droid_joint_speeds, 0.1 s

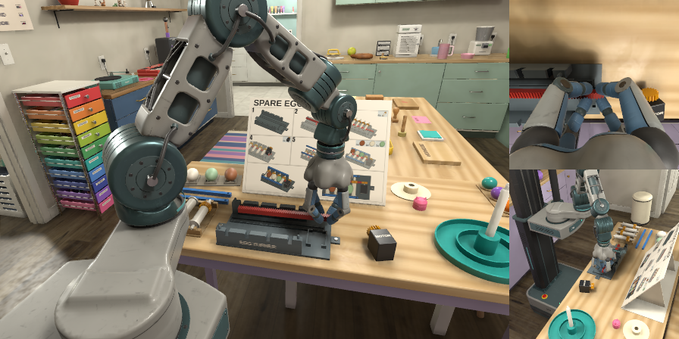R joints -17 63 30 107 0 43 87, 489 -223 58, 0 0 -100, -67 -74 0, 17, tips 0 -17 157, 17 0 157, 0 18 157, -18 0 157. Torso joints 581. Base. Camera -148 -249 493, 85 27 -44, 28 -96 -4

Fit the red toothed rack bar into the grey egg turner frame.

[-0.21, 0.04, 0.03, 0.18, 0.21, -0.44, 0.03, 0.99, 0.000, 0.000, 0.000, 0.000, 0.000, 0.000, 0.000, -0.010, 0.000, 0.000, 0.000, 0.000, 0.000, 0.000, 0.000, 0.00]
